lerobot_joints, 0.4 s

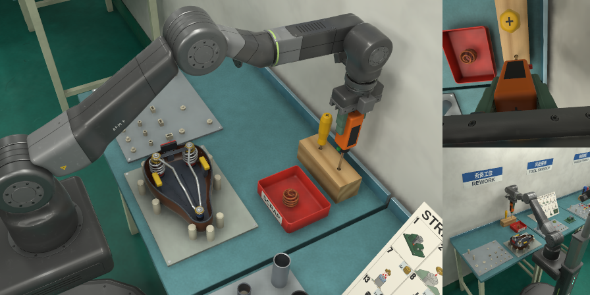R joints 5 68 25 0 87 -94, 790 -129 217, 0 0 -100, 100 -2 0, 42. Torso joints 528. Base. Camera 145 -737 1002, 31 63 -72, 89 -45 -1
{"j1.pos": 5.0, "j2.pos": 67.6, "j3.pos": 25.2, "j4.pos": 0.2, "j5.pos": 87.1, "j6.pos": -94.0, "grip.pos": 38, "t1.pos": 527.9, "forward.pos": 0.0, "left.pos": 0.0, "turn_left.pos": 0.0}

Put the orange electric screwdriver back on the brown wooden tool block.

{"j1.pos": 5.0, "j2.pos": 69.1, "j3.pos": 27.8, "j4.pos": 0.3, "j5.pos": 83.0, "j6.pos": -94.0, "grip.pos": 29, "t1.pos": 528.0, "forward.pos": -0.2, "left.pos": -0.2, "turn_left.pos": 0.0}
